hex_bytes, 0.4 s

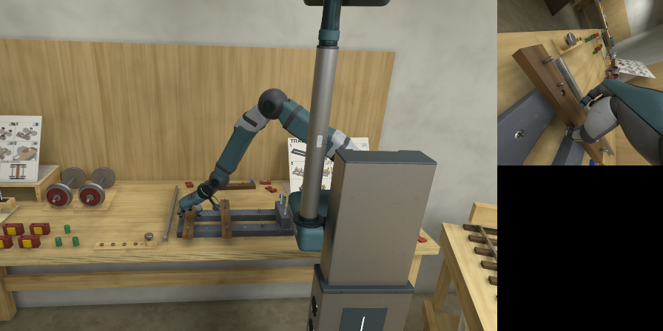R -210 733 1263, -5 92 38, -100 -2 -8, 26, tips 15 19 124, 16 75 126, 6 45 63. Base. Camera 781, 1 37 93, 100 -4 0

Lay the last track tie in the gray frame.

6B17E175982F87E8F5A607FD7BF8017F78458018007FA869800800800
